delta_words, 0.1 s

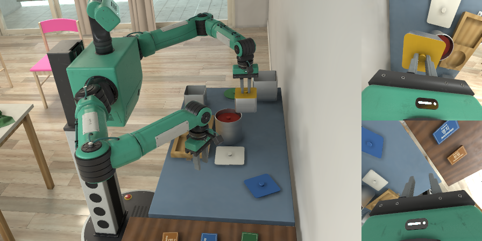R -8 872 1072, 0 100 0, -60 0 -80, 37. L 218 858 1554, 1 100 0, -99 1 11, 18. Base. Camera 1131, -5 54 84, 100 9 0

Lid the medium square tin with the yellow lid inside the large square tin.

R down 1 L left 27 up 3 away 49 tipaway 0 close 18 B500500500
